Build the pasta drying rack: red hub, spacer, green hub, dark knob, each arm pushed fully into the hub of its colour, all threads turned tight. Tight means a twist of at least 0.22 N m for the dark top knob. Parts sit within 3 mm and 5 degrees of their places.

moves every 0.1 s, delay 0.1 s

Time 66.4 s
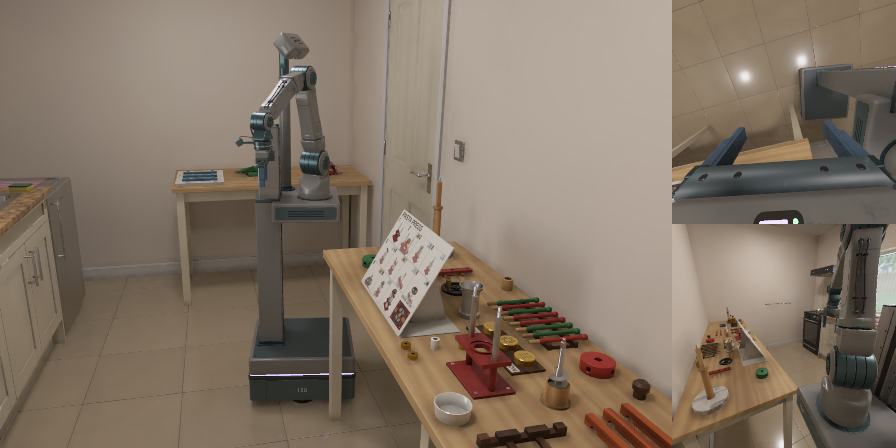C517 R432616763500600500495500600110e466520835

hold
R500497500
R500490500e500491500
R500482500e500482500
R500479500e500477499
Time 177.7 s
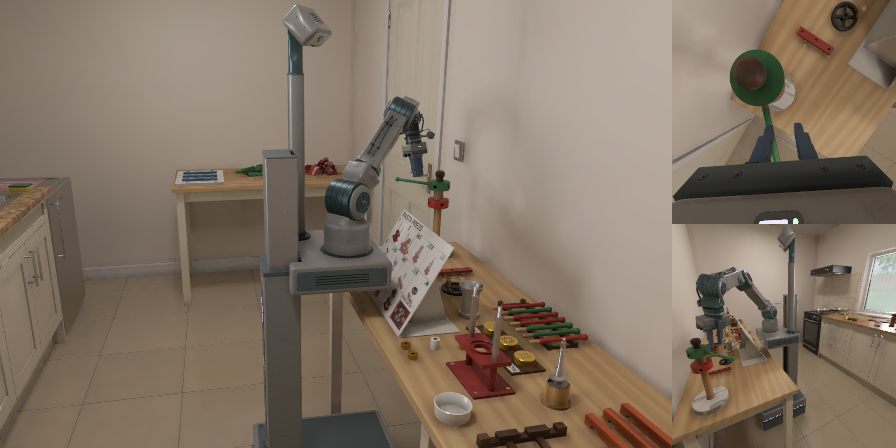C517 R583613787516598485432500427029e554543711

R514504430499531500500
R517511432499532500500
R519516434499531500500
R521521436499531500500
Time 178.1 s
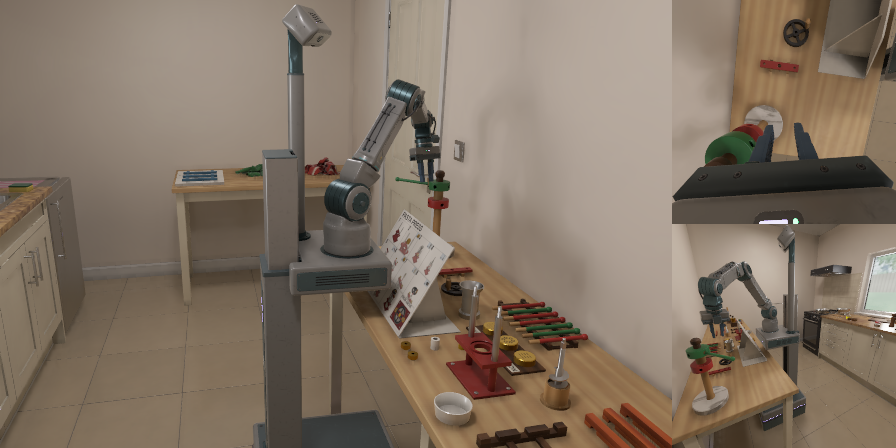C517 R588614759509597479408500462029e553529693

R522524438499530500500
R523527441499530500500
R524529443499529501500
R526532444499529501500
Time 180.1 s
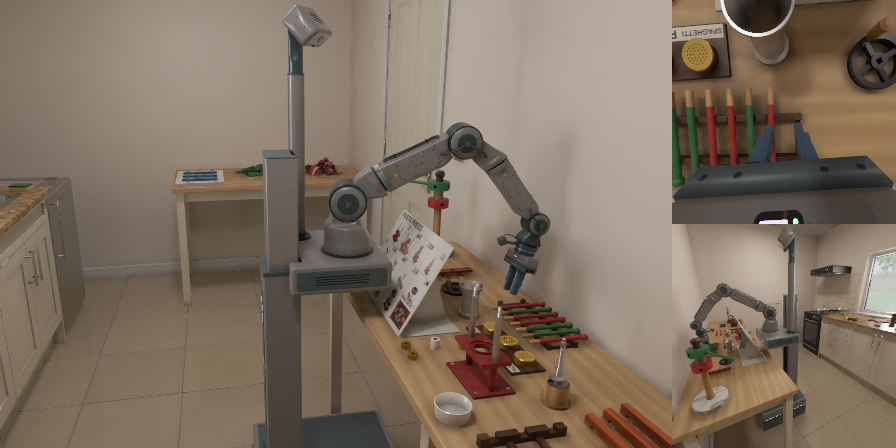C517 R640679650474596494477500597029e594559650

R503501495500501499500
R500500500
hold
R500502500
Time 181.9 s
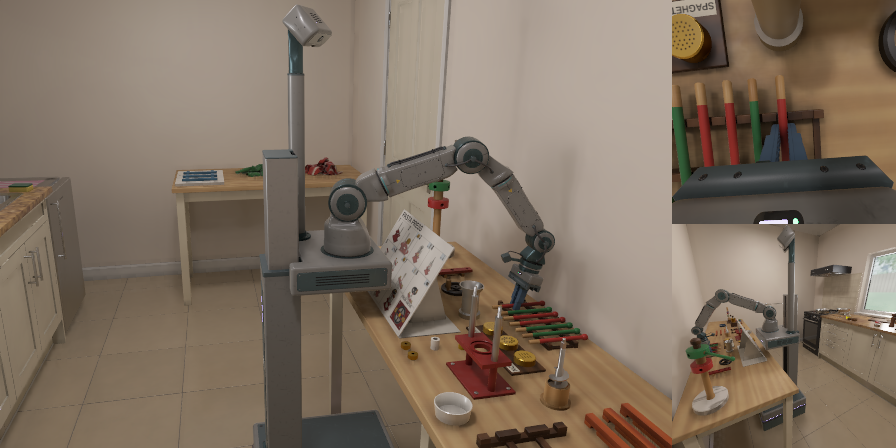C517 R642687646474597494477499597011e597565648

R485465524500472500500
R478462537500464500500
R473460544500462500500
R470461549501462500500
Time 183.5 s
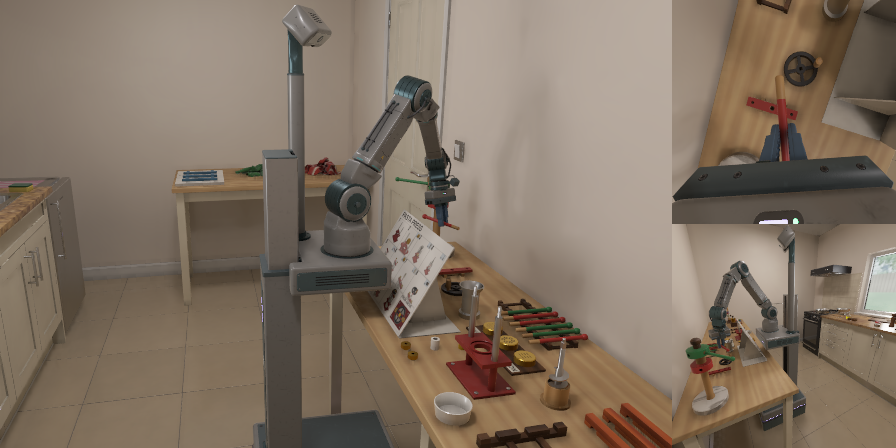C517 R594645729516597482427500432011e557527682

R465500563500460500500e498509524
R466500564500460499500e500512525
R467499564500461499500
R469496563500463499500
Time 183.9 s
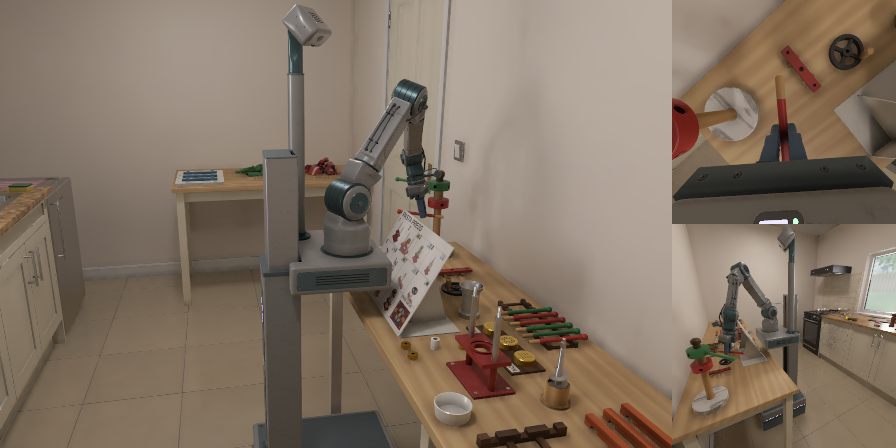C517 R581644756524597493475499403011e557531692

R472493560500465500500
R479492548501472500500
R485493534501480500500
R493496517501490500500
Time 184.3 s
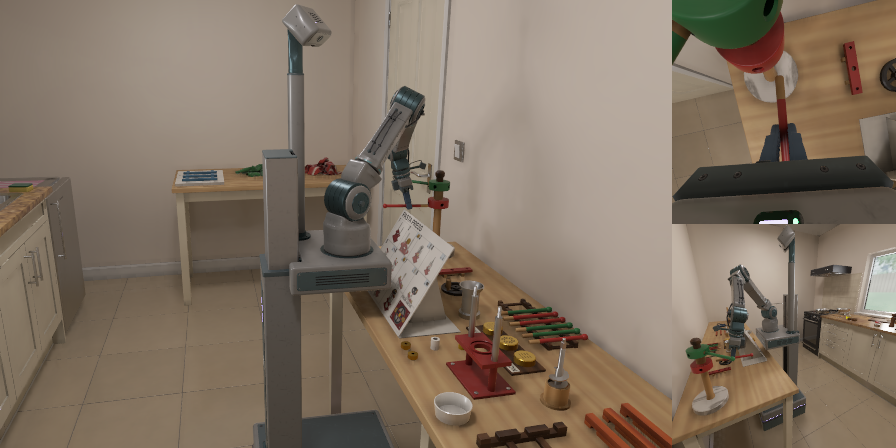C517 R572642776525597503515499401011e557537700

hold
R500500500
R500500499500500500500
R501500500
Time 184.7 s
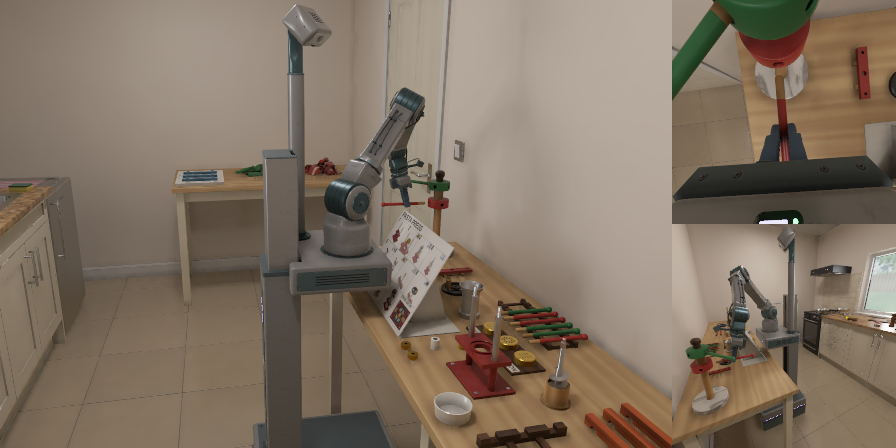C517 R571641778525597504518500402011e557537701

R505499499500498500500
R509499498500497500500
R510499498
R508500500500499500500
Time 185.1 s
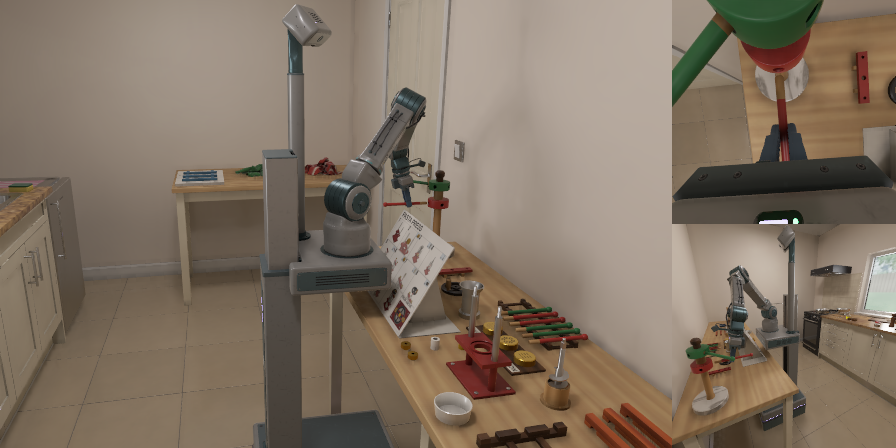C517 R574641777525597505521500402011e559537700

R506500502
R506500501
R506501501
R506501501
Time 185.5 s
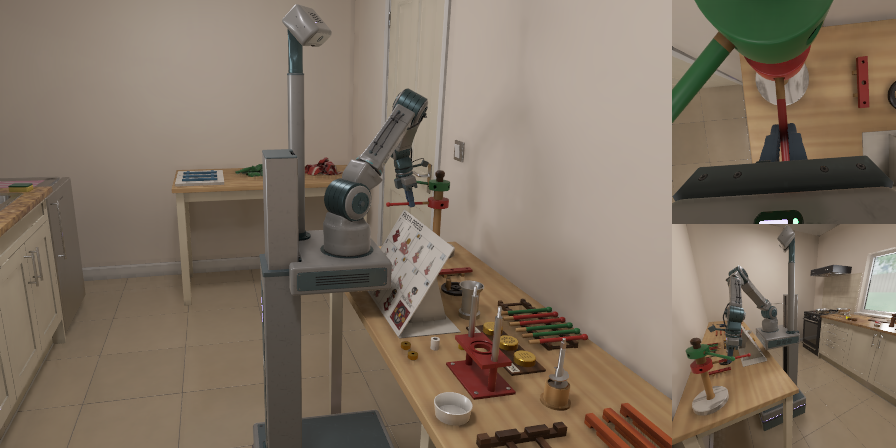C517 R576641778525597505522500402011e560538700

hold
hold
hold
R503499501
R507499501
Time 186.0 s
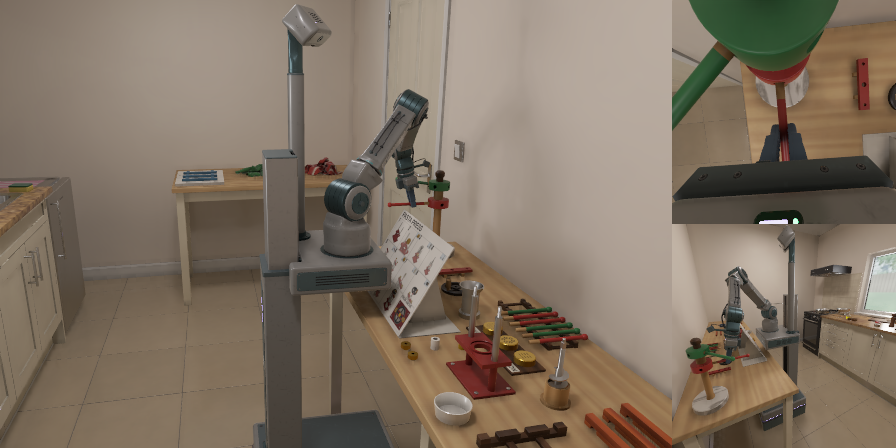C517 R577641778525597505521500402011e560539700

R508500501
R507500501
R506500501
R505500501
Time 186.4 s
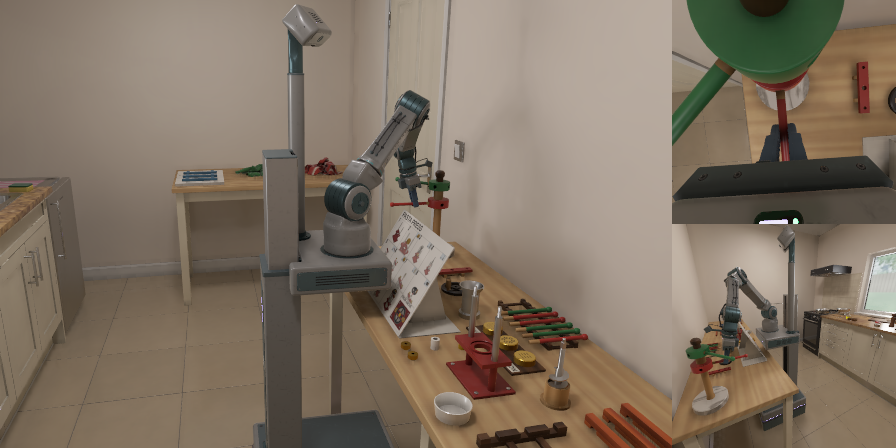C517 R580641779525597505522500402011e561539700

hold
hold
R501500500500500500517
hold
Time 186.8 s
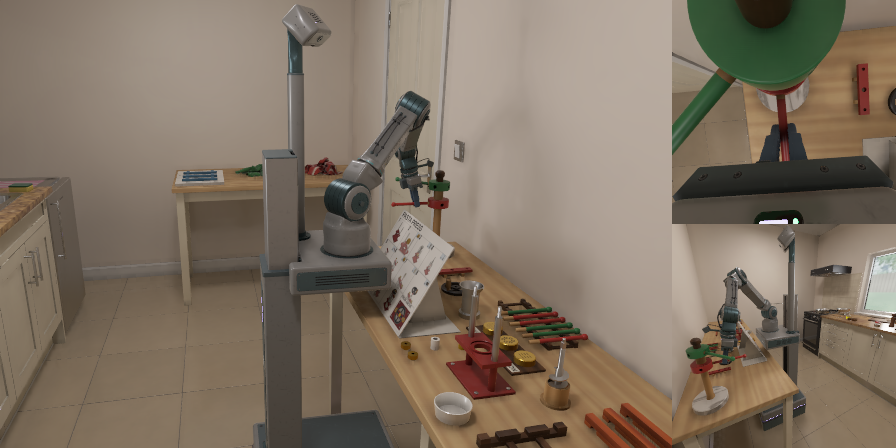C517 R581641779525597505521500402011e562540700

hold
hold
R499498500
R496489499
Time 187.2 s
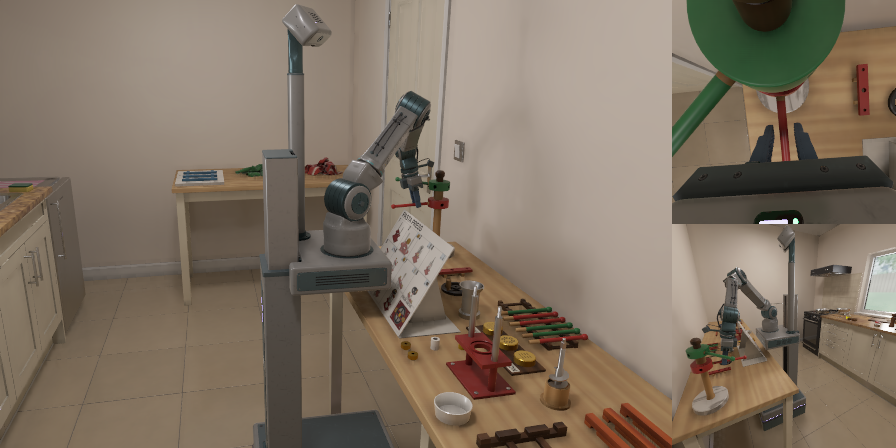C517 R582641779525597505521500402028e562540700

R494479496500502500500
R499477483500509500500
R508481468500518500500
R519489452500527500500
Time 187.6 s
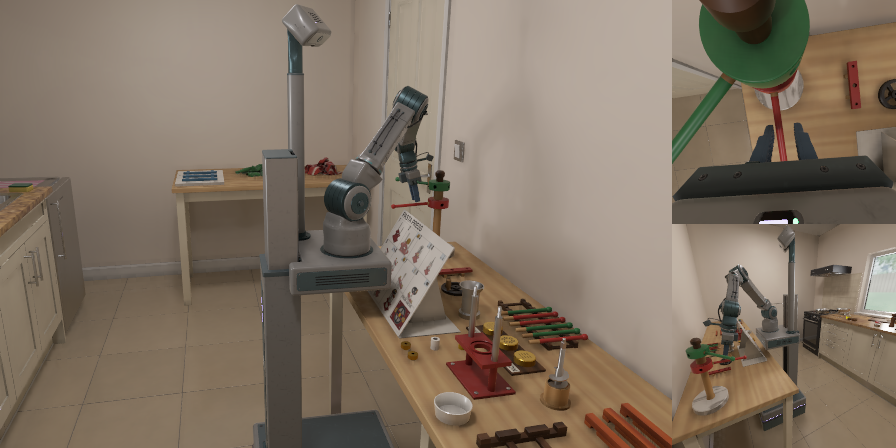C517 R581634775525597503513500401028e559536697

R524495442500532500500
R527501437500534500500
R529505436500535501500
R529509436499535501500
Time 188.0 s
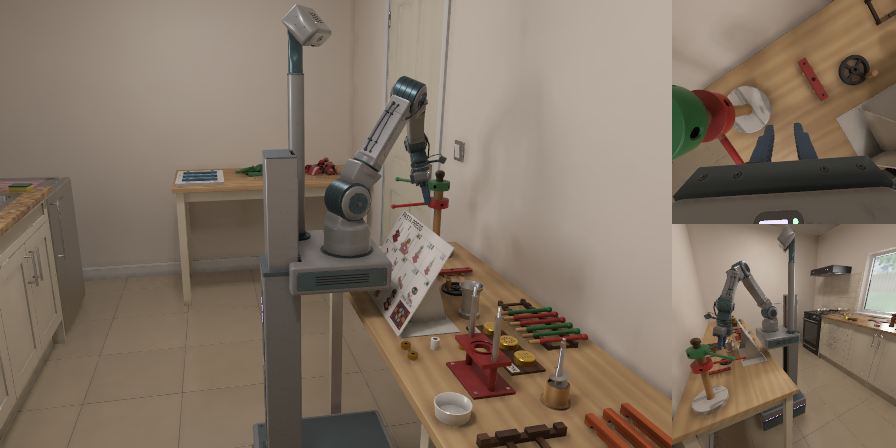C517 R590633751524597492469500405028e556527686

R529511437499534500500
R529513439499534500500
R529515439500534500500
R528518440500535500500
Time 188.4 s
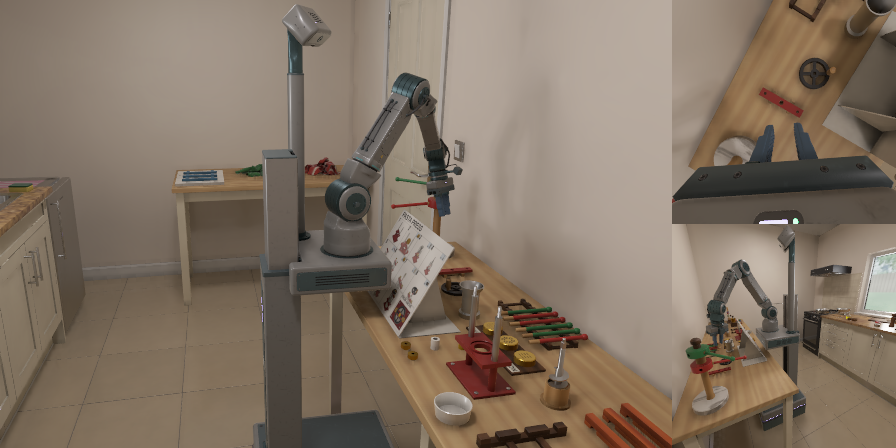C517 R601637725517597481428499431028e557525678

R528519440500535500500
R527521442499535500500
R528523442499535500500
R528525444500535500500e526515484
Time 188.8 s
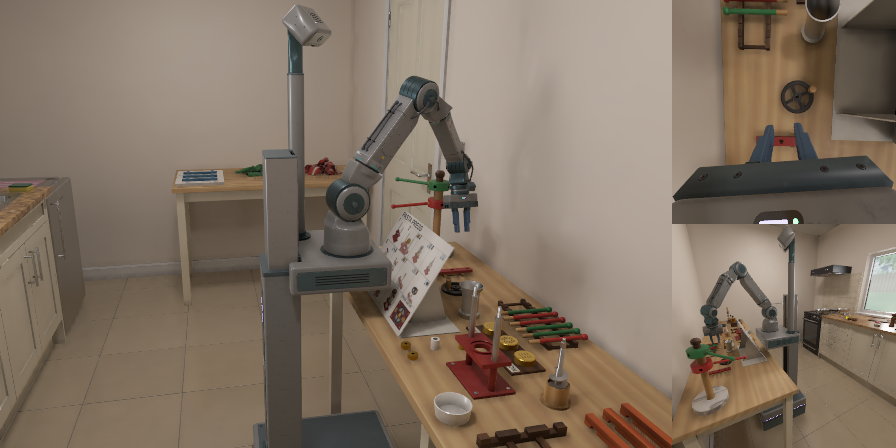C517 R612646701506597475403499474028e562526672

R527527444500536500500e528518482
R527528445500536500500
R527529447499537500500
R527531448499537500500
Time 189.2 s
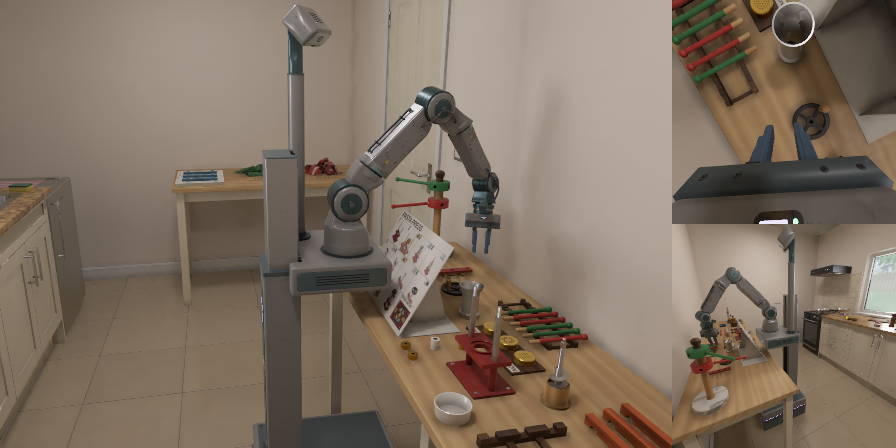C517 R622657678493597476403499525028e573533665

R527532448500538500500
R528532449500539499500
R528531449500540499500
R528529451500540500500
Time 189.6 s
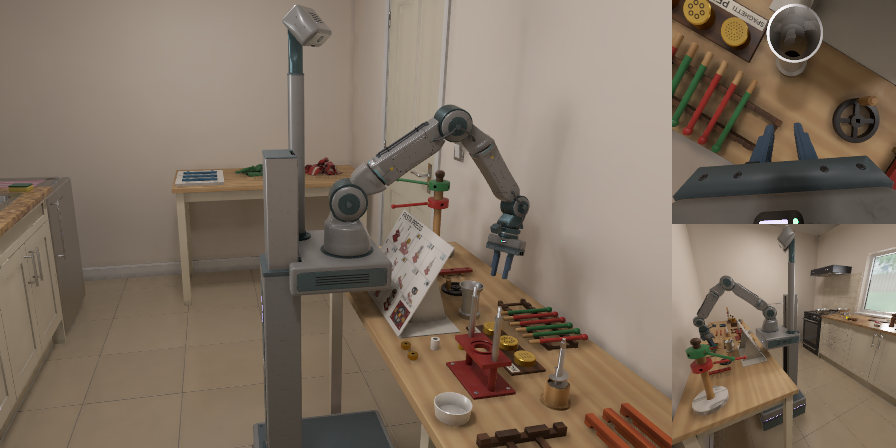C517 R633670656481597483431499573028e585546656

R527525454500538500500
R523519463500531500500
R516512474500522499500
R508505487500512499500
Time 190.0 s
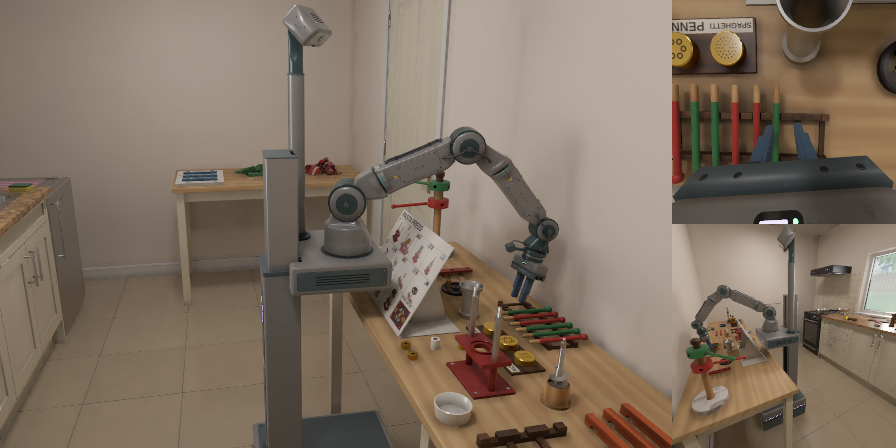C517 R643679639474596494474499597028e594560645

hold
hold
R500500500
R500502500
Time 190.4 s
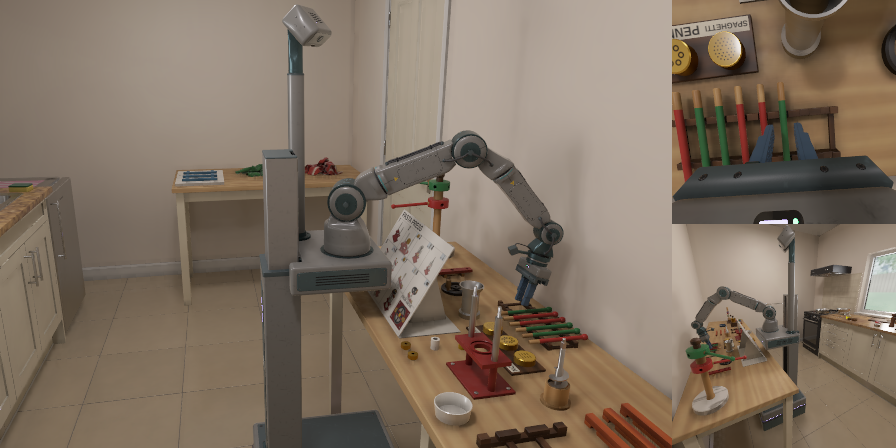C517 R644680637474597496481499598028e595563643

R500511500
R501520500
R501523500
R500520500
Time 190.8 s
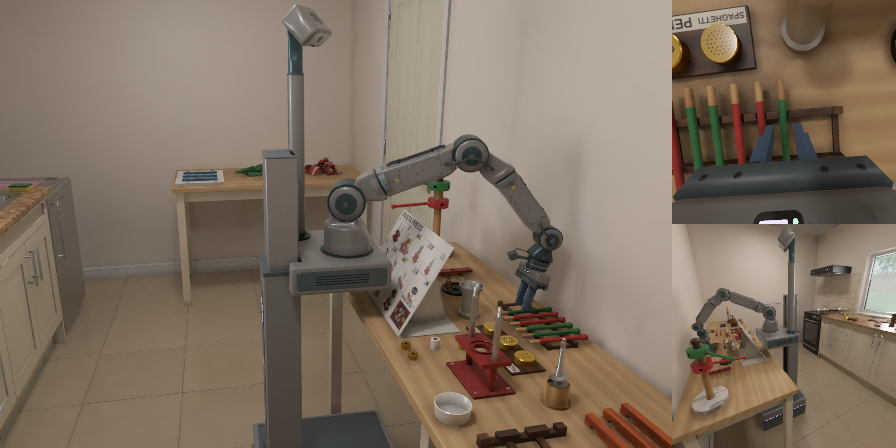C517 R644686637474597496480499598028e596566642

R499513500
R500508500500500500472
hold
hold
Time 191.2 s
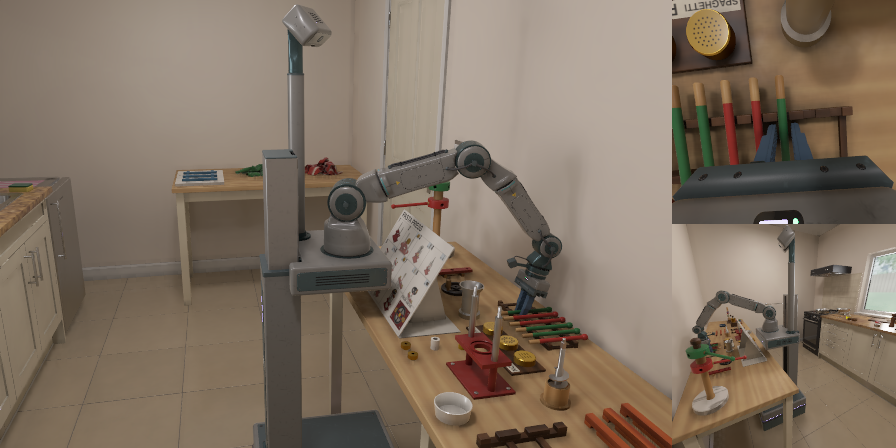C517 R644690637474597496480499598011e598570642

hold
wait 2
R499487500500501500500
R498473504500505500500
R491462518500519500500
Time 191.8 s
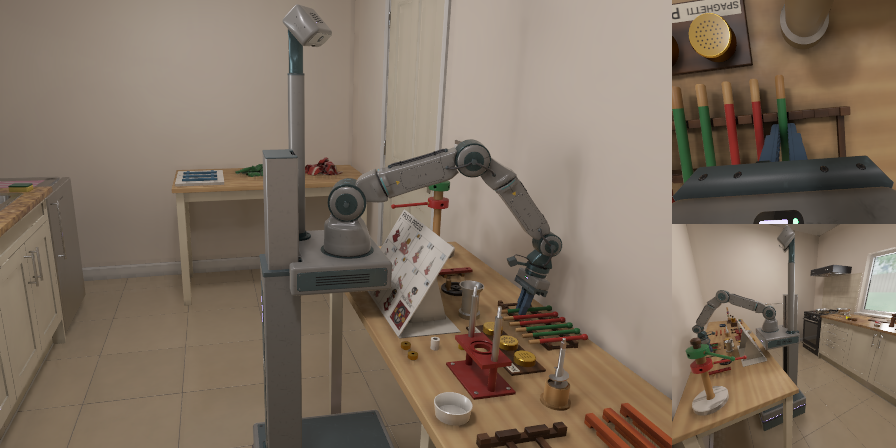C517 R644685637474597496483499599011e597566643

R481461536500532500500
R474466552499540500500
R469474560500543500500
R468482564500543500500
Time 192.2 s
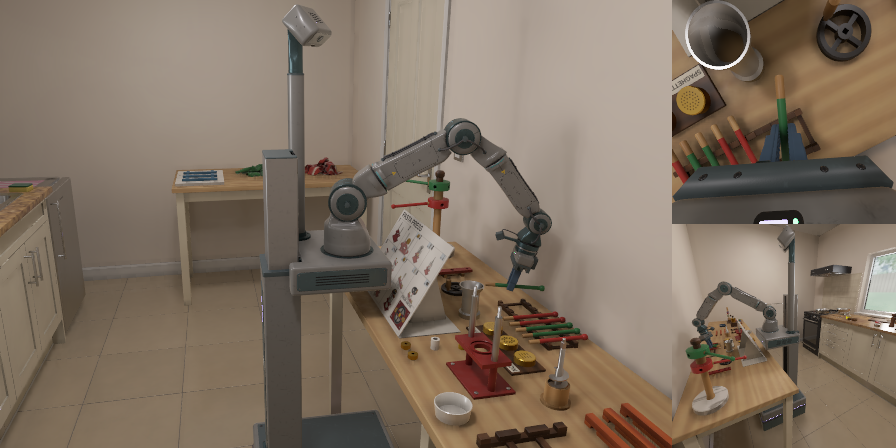C517 R636673653475597507527500596011e591554648

R468486564500543500500
R468488565500543500500
R468489565500543500500
R468488564500543500500
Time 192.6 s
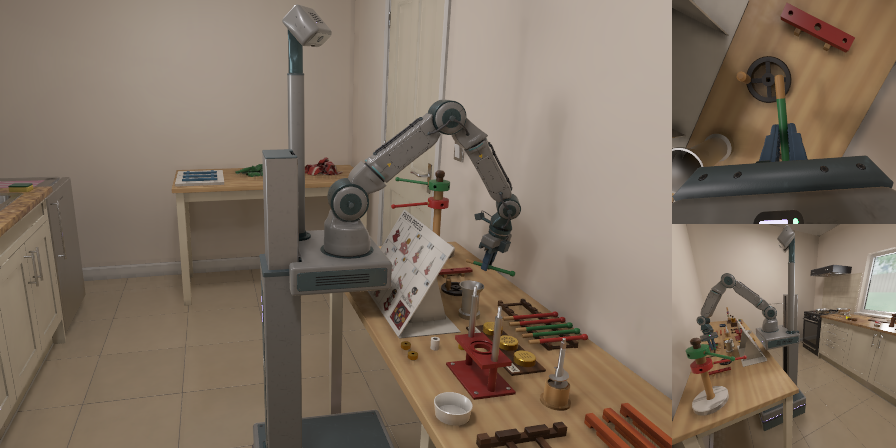C517 R624667680484597519577500563011e582542661

R468487563501542500500
R468485562501541500500
R469483561500539500500
R469479560500536500500
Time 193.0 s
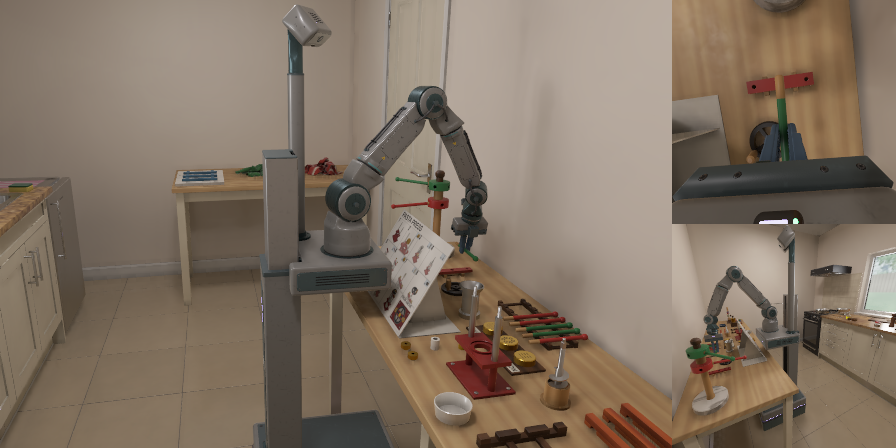C517 R610661709499597525600500503011e565530678

R470475558500533500500
R471470554501529500500
R472465551500525500500
R472460550500520500500
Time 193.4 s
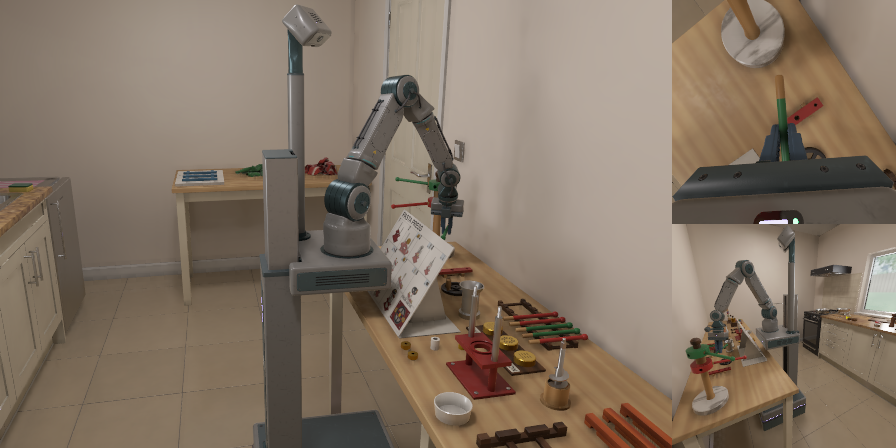C517 R599649731509597523592500462011e544524692

R472456549500515500500
R473455545500510500500
R475455540500507500500
R480463532500504500500
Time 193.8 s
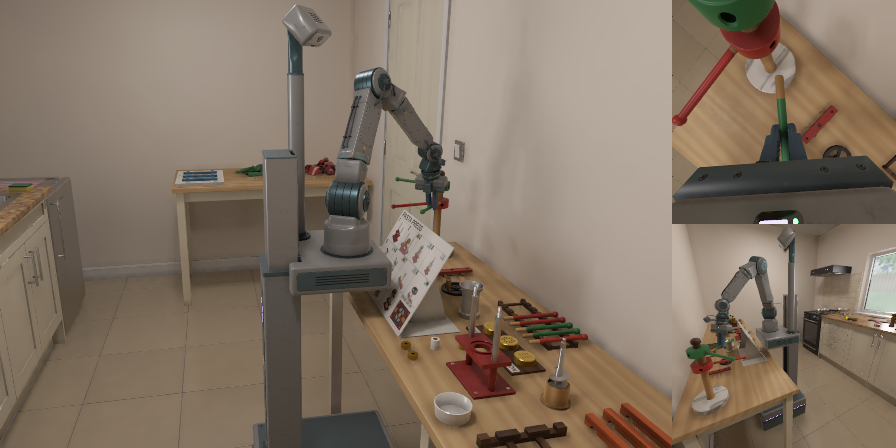C517 R588631750513597521585500447011e525520696

R486473522
R493486511500501500500
R498494504
hold
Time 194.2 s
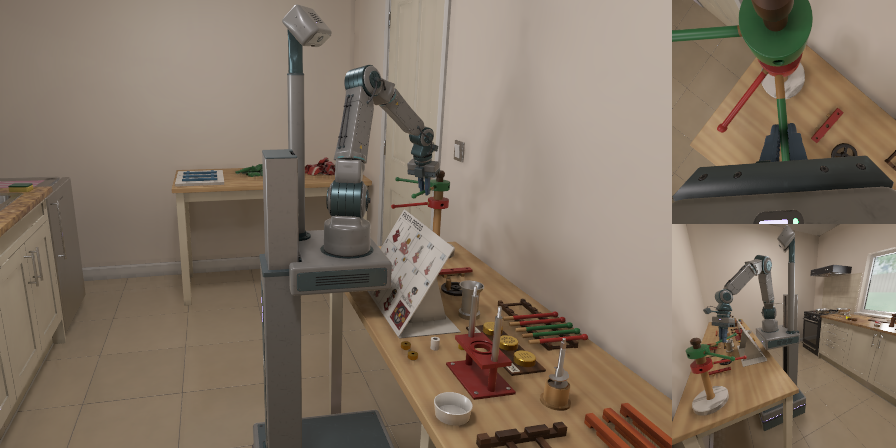C517 R585623756514597521584500445011e521519695

hold
R503501505
R506501510501501500500
R507501511
